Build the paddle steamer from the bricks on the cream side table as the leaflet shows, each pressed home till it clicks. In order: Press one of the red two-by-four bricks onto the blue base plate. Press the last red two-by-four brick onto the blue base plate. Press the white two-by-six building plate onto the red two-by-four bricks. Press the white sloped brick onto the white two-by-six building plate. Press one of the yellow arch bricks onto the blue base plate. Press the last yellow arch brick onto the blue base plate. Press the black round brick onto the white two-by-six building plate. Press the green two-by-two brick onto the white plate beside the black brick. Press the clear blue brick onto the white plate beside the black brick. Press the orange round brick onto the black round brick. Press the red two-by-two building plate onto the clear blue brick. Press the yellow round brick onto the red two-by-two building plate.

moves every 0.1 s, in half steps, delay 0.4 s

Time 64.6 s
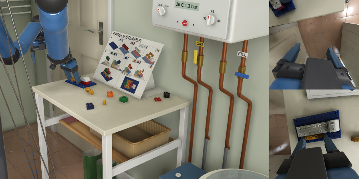C521 R419668716522594525575500434063e420603624 L372648740504600508406506466094e351617663

R500494497 L502498496500498500492
R502476496 L517500486500488497500
R505458493500500503500 L537504475501476494500
R512454477499502506500 L553508464501462492500
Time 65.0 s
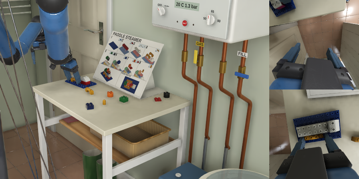C521 R419668716521595524575500434072e420604624 L372649741503600508406506466094e351618663

R524458457499506508500 L567512453502454490500
R535466433500508510500 L575516447501450489500
R544472415501508514500 L577516442500446487500
R544478402501508514500 L577514442499444486500
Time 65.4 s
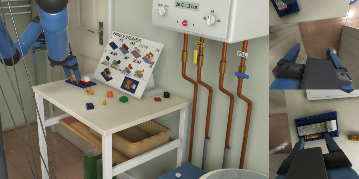C521 R420663715520595524575501434073e421605622 L376649738505600508410508457087e352618661

R542482396501510514500 L577514442499446486500
R537486393503510513500 L579510441496446485500
R531488389503510510500 L577508440494446487500
R523488386505510509500 L576506438493446488500
